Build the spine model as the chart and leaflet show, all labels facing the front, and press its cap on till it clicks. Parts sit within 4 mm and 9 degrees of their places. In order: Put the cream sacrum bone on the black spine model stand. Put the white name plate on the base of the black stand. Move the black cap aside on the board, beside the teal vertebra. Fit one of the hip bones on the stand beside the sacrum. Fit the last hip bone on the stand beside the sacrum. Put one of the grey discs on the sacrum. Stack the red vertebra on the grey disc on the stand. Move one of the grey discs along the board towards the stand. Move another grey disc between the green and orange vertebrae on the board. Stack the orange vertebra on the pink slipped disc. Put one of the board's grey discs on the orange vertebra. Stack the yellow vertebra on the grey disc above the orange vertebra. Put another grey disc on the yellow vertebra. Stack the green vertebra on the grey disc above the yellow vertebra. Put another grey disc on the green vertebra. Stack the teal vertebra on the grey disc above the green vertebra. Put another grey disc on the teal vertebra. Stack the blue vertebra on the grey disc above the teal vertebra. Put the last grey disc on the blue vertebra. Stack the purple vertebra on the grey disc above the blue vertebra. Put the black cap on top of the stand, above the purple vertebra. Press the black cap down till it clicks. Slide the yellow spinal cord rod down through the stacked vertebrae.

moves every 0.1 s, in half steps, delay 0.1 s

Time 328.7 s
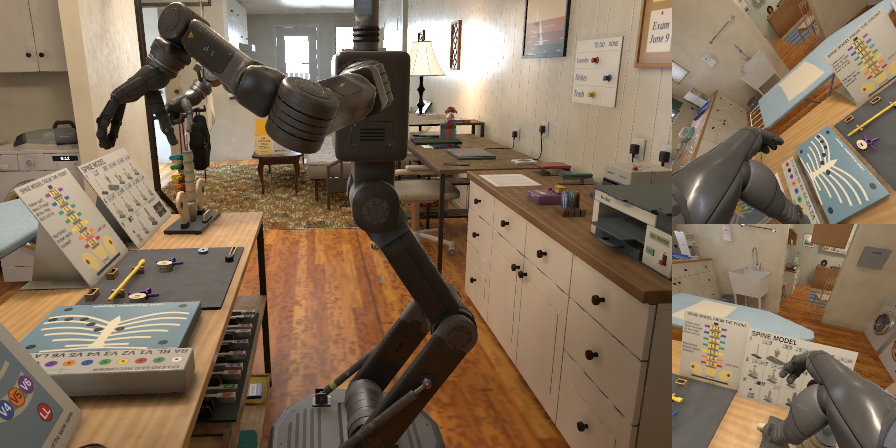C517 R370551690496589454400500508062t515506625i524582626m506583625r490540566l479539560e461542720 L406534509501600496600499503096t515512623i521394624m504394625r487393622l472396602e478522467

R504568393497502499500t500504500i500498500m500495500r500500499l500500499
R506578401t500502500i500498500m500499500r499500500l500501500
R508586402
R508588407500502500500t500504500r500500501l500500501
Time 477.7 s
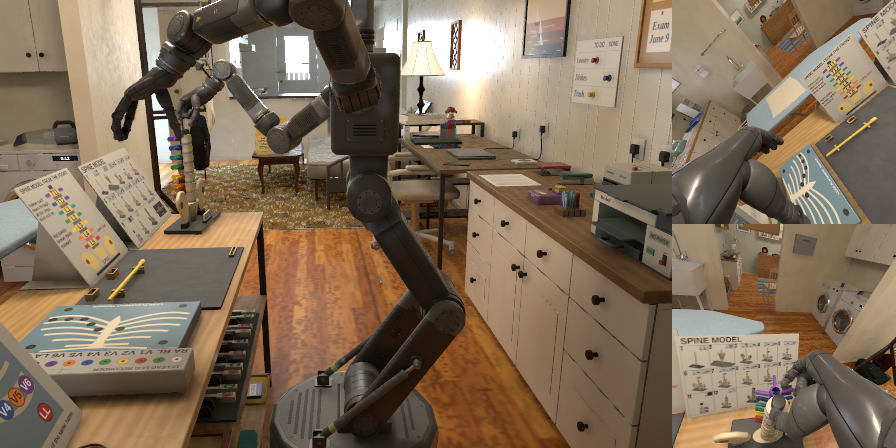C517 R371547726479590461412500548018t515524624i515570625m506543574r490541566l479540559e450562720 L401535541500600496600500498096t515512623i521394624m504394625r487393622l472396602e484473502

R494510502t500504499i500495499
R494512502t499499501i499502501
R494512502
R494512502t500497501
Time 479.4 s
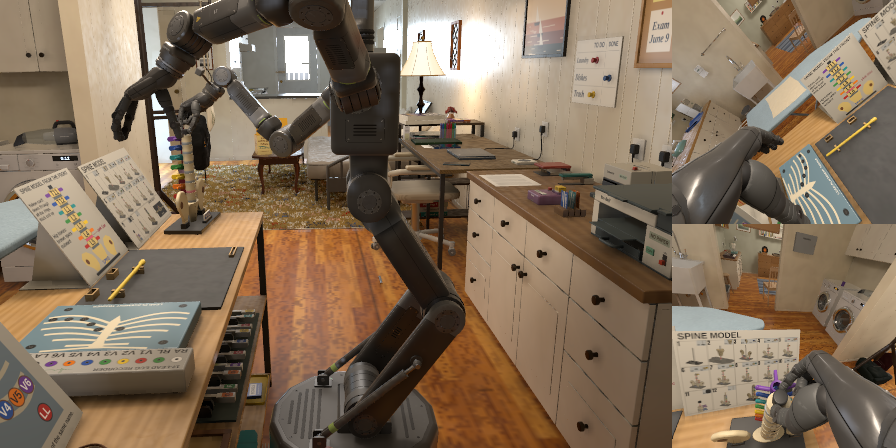C517 R371551726479590461412500548010t515529625i515563626m506544573r490540566l479539559e452564720 L401535541500600496600500498096t515512623i521394624m504394625r487393622l472396602e484473502

Rt502517494i503482493m500500497r500500497l501500497
Rt502522492i504478491
Rm500500497r500500497
Rt502522492i503478492m500500497r500500497l500500498
Rt502522493m500500497l500500498
Rm500500497r500500497l501501498 L494500499
Ri504478492m500500497r500500497l501501498
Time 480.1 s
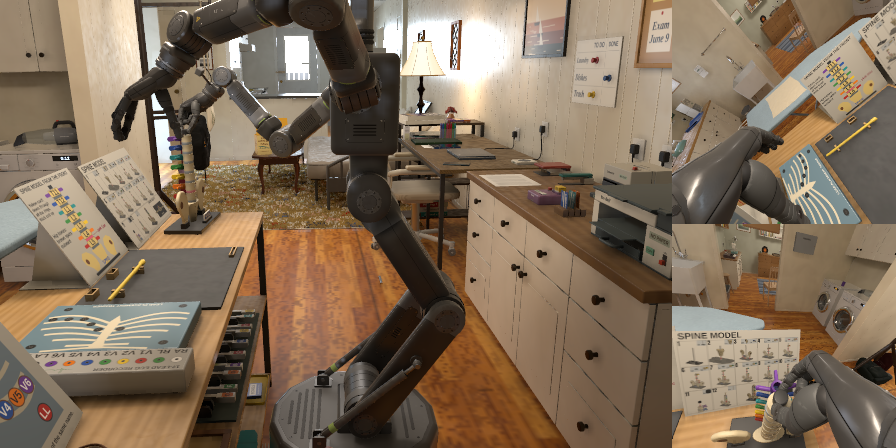C517 R371552726479590461412500548009t515530624i515562626m506544568r490540561l479540555e452564720 L401535541500600496600500498096t515512623i521394624m504394625r487393622l472396602e484473502

hold
Rm500500497r500501497l500500498
hold
R494502502m500500497l500500498
hold
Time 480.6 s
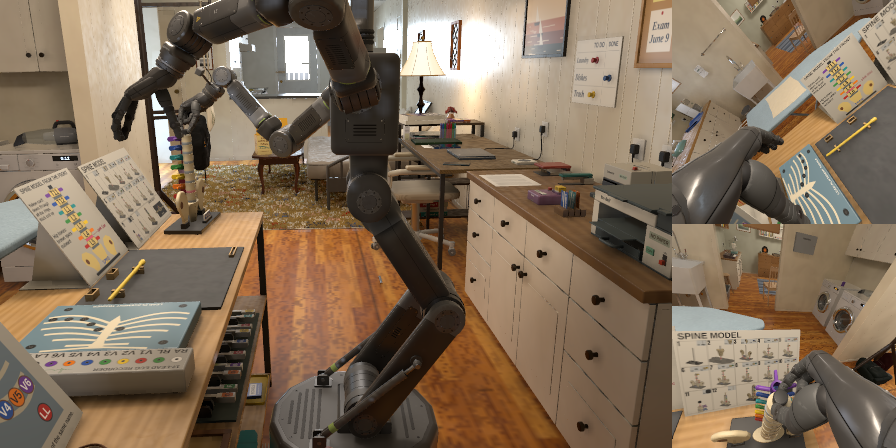C517 R371552726479590461412500548009t515530624i516562626m506544563r490541557l479541551e452564720 L401535541500600496600500498096t515512623i521394624m504394625r487393622l472396602e484473502

Rm500501498r499501499l500501499
R494500502
R494498502
R494494502r500502499
R494492502
R495492503
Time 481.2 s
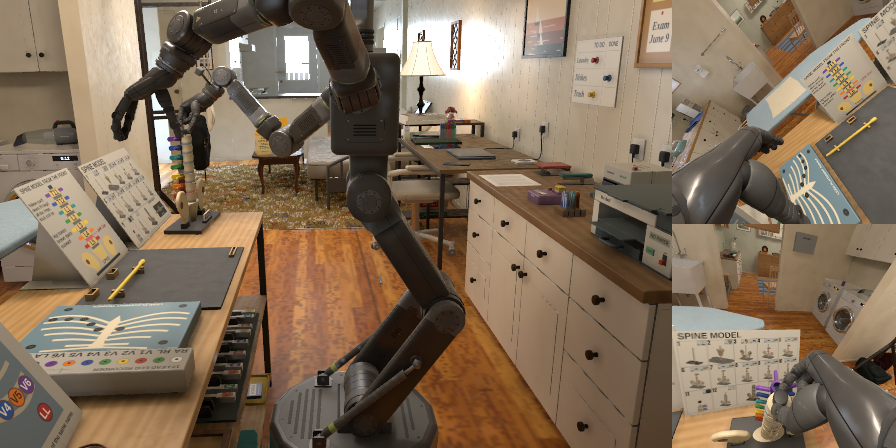C517 R371551726479590461412501548009t515530624i516562626m506545562r490543556l478541551e451564720 L401535541500600496600500498096t515512623i521394624m504394625r487393622l472396602e484473502

hold
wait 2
R497492502t502512497i502489497
R496490501t501500500i500501500
Rt500499500
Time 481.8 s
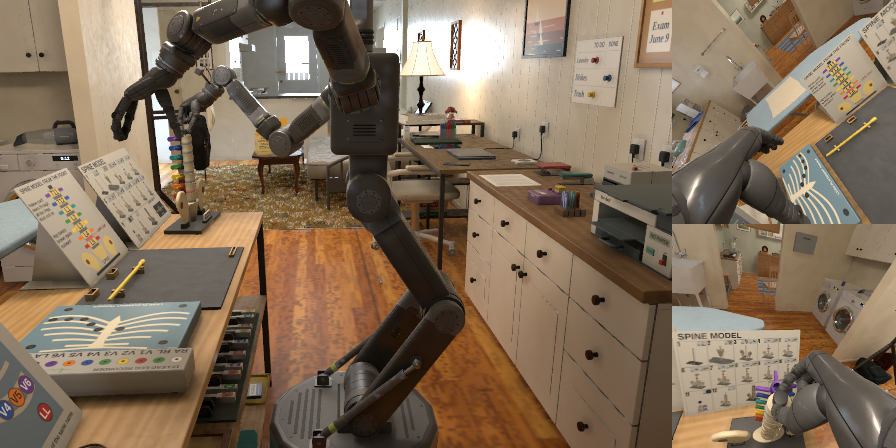C517 R371551726479590461412500548010t514529624i516563626m506545562r490543556l478541551e451564720 L401535541500600496600500498096t515512623i521394624m504394625r487393622l472396602e484473502

R495496503t500498500i500502500
R494498502t499494500i499506500m500499503r500498502l500499502
R492490496t500493500i499508500m500499504r500499504l500499503
R491484472499498498500m500499508r500498507l501497504
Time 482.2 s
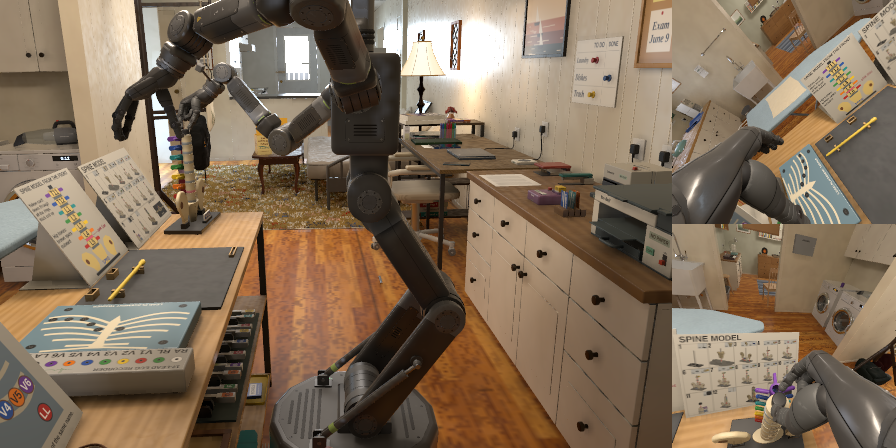C517 R371548726479590461412500548014t514526624i516566626m506544564r490542557l478541552e450562720 L401535541500600496600500498096t515512623i521394624m504394625r487393622l472396602e484473502

R491482441500494500500t501500500i500501500l501499505
R488488406500490500500i500498500r500500504l500500503
R486496378497488499500t500503500m500500502r500500502l500500503
R488516370497486499500m500500502r500500502
